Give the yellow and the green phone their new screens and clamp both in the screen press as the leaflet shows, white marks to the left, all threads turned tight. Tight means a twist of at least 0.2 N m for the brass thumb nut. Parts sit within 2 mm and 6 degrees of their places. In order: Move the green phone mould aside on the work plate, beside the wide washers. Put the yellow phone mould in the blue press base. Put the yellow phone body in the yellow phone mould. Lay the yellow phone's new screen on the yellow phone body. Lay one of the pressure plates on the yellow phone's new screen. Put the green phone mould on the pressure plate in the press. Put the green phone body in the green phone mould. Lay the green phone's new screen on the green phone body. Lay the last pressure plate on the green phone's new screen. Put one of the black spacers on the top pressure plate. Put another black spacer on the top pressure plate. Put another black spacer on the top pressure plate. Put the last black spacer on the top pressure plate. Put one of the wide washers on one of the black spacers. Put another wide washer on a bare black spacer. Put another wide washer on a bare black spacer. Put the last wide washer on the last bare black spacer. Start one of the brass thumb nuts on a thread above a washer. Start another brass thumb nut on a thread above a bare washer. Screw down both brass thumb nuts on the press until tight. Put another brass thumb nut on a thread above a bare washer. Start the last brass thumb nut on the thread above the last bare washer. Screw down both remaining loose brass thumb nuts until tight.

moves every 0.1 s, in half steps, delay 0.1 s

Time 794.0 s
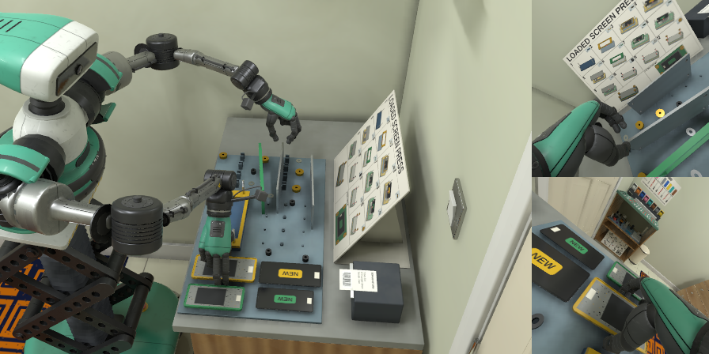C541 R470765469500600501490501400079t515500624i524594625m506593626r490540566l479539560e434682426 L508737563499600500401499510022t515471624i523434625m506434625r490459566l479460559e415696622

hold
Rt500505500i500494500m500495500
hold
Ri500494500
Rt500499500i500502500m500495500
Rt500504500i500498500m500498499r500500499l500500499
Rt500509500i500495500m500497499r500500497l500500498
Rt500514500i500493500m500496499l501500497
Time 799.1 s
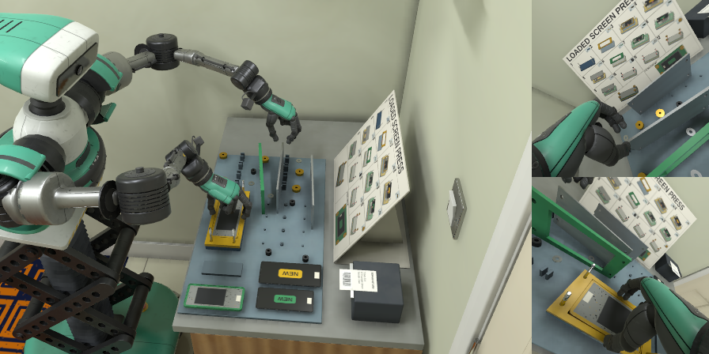C541 R470759512499600497599501488073t515503624i524590625m507590626r490542556l478542551e436674438 L508737563499600500401499510022t515471624i523434625m506434625r490459566l479460559e415696622

R496494500r500500504l500499503
R498492500t500498500r500499503l501498504
R498492500r500499506l501499505
Ri500499500l501499503
Rr500500504
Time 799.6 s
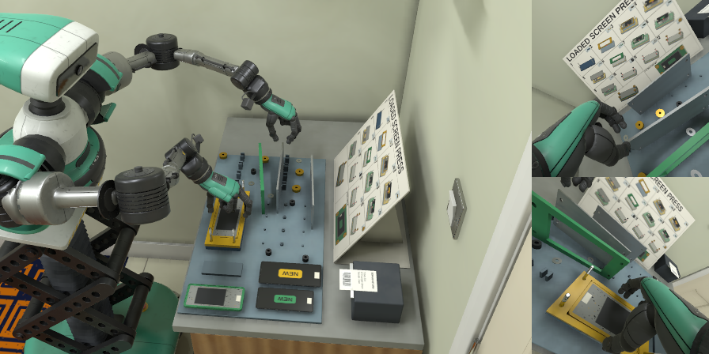C541 R470757512499600497599501488081t515499624i524595625m507594626r490540562l478539556e436673438 L508737563499600500401499510022t515471624i523434625m506434625r490459566l479460559e415696622

Rr500500502l500500502
Rr500500502
hold
Rl501500502
Rr500500501
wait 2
R496502500500500502500
R494504500500500504500
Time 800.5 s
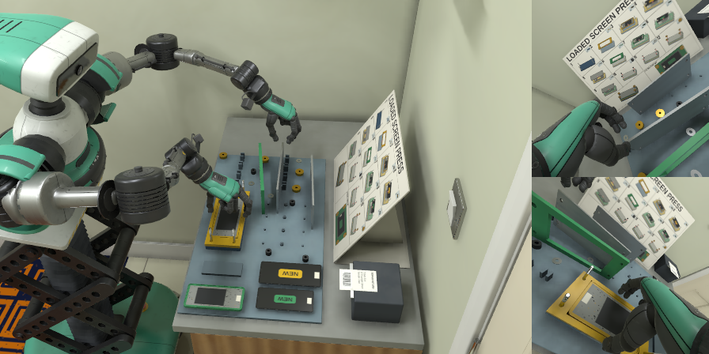C541 R470757512499600497599501489081t515499624i524594625m507594626r490540566l479539560e436673438 L508737563499600500401499510022t515471624i523434625m506434625r490459566l479460559e415696622

R494508498500500504500
R494512498
hold
R494504502
R494502502
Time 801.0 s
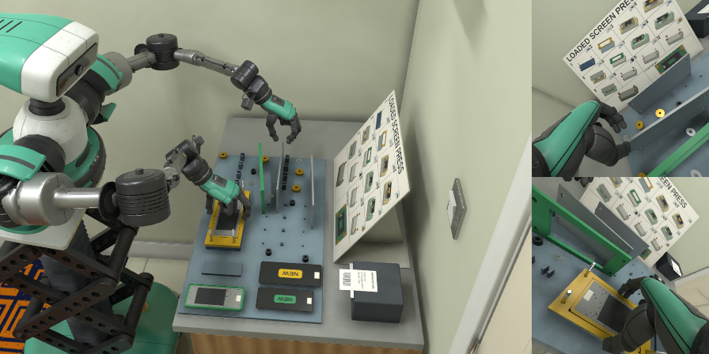C541 R469759512497600497599503488081t515499624i524594625m506595625r490540566l479539560e436674437 L508737563499600500401499510022t515471624i523434625m506434625r490459566l479460559e415696622

R492502500
R490502500
R490502500
R492502500
R492502500
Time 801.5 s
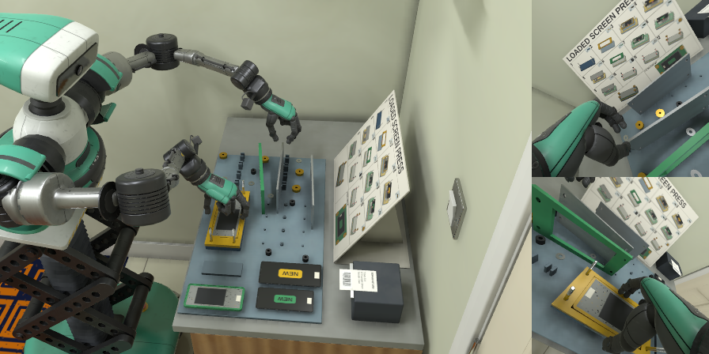C541 R467759512497600497599503489081t515499624i524594625m506595625r490540566l479539560e436674438 L508737563499600500401499510022t515471624i523434625m506434625r490459566l479460559e415696622

hold
R496500500
R502494500m499498499
R506488500
R508488500500500496500m500499500
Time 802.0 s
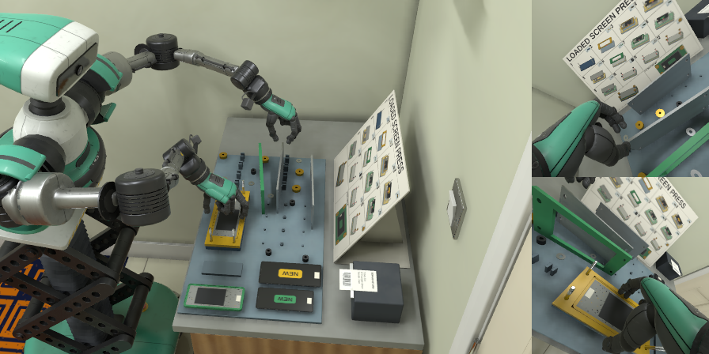C541 R468758512497600497599503489080t515499624i524594625m506594625r490540566l479539560e436674437 L508737563499600500401499510022t515471624i523434625m506434625r490459566l479460559e415696622

R508492500500500494500m501501500
hold
Rm500501500
hold
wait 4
R502488494500508500500t500506500i500493500m500494500e500498500
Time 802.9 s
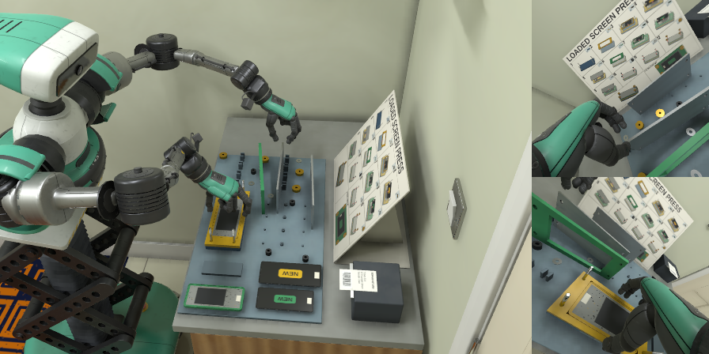C541 R469757512499600497599500489081t515499624i524594625m506595625r490540566l479539560e435673437 L508737563499600500401499510022t515471624i523434625m506434625r490459566l479460559e415696622

R506474484500518500500t500512500i500487500m500488500e498492498
R519464463502534500500t500512500i500487500m500488500e496490490
R532460441502548500500t500512500i500487500m500488500e493492480
R540468425502554500500t500511500i500489500m500488500e493498474
R544478415500554500500t500510500i500495500m500494500e493502472
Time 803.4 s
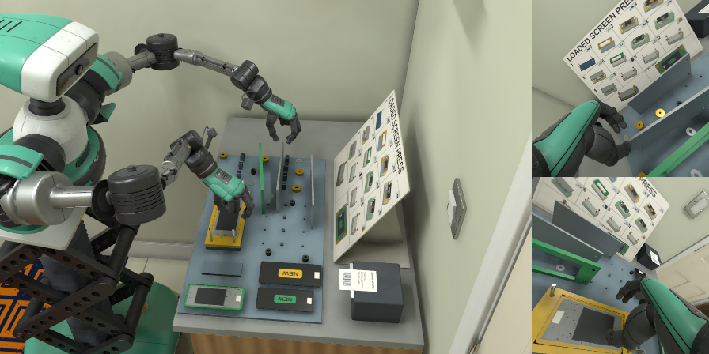C541 R475749502499600499592501461051t515513624i524578625m506580625r490540566l479539560e434670434 L508737563499600500401499510022t515471624i523434625m506434625r490459566l479460559e415696622

R548488411500552500500t500502500i500496500m500495500e495508476
R550492413500552500500t500502500m500497500
R548496413500550500500i500499500m500499500
R546500411500550498500t500506499i500498500m500498500r500500498l500500499
R546504411500550498500t499500500i500501500m500501500r500500499l500499500
